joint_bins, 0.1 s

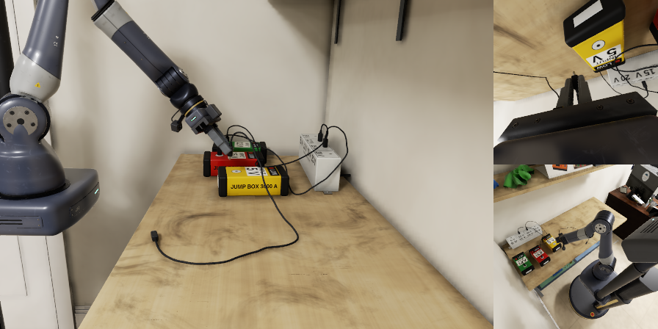R joints -24 27 109 -72 28 97, 523 97 976, 65 -21 -73, 23 97 -7, 12. Torso joints 511. Base. Camera 560 -882 1223, 1 96 -28, 100 -1 2

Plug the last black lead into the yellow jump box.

126 130 127 115 121 137 0 128 128 128 128
